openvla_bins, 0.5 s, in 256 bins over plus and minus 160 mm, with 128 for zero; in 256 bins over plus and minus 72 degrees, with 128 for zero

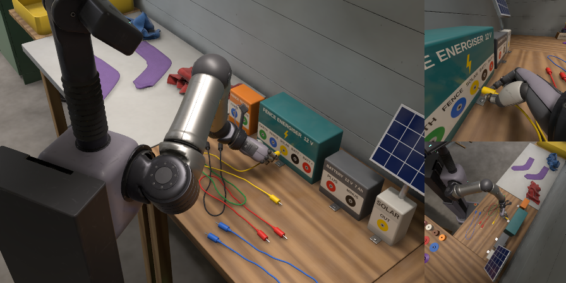R 181 40 1413, 61 24 76, 58 52 -63, 4, tips 14 28 105, 13 51 106, 5 38 53, -9 37 47. Base. Camera 974, 0 -78 -63

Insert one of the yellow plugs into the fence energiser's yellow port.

133 126 131 128 127 128 0 128 128 128 128 128 128 128 128 128 128 128 128 128 128 128
